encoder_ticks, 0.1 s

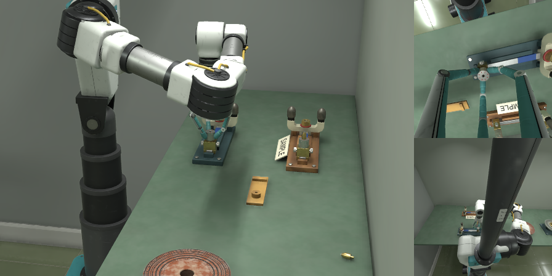R joints 76 31 -81 122 -101 97 -132, 334 -23 79, 0 0 -100, 76 65 0, 21, tips 0 -16 198, 15 9 199, -15 9 199. Torso joints 373. Base. Camera 449 -1691 795, -7 91 -40, 100 7 -1
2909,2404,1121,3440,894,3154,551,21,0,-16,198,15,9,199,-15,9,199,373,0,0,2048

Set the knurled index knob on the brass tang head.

2883,2398,1148,3440,880,3177,942,6,0,-3,194,-5,0,192,6,-2,190,373,0,0,2048
